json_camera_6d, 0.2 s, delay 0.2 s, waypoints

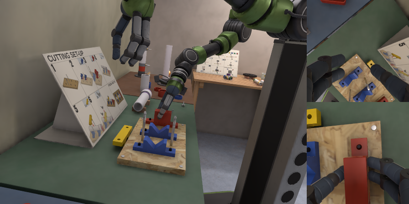R 28 45 829, -43 88 19, 9 -16 98, 26, tips 0 -22 145, 12 21 147, -12 21 147. L -70 -106 493, -31 93 18, -59 -34 73, 37, tips 0 27 145, 12 -27 147, -12 -27 147. Base. Camera 1135, 11 -95 -31
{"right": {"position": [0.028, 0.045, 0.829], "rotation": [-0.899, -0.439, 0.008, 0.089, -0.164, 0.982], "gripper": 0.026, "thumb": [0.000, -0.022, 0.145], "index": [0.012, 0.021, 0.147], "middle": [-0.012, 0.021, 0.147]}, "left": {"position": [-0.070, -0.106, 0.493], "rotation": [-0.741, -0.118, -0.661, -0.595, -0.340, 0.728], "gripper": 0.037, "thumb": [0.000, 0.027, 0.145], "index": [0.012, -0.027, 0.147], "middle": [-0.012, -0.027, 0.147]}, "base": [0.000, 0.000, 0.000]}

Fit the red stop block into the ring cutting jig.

{"right": {"position": [0.029, 0.018, 0.825], "rotation": [-0.899, -0.438, 0.009, 0.090, -0.165, 0.982], "gripper": 0.040, "thumb": [0.000, -0.031, 0.145], "index": [0.012, 0.030, 0.147], "middle": [-0.012, 0.030, 0.147]}, "left": {"position": [-0.070, -0.107, 0.494], "rotation": [-0.742, -0.119, -0.660, -0.593, -0.342, 0.729], "gripper": 0.037, "thumb": [0.000, 0.027, 0.145], "index": [0.012, -0.027, 0.147], "middle": [-0.012, -0.027, 0.147]}, "base": [0.000, 0.000, 0.000]}
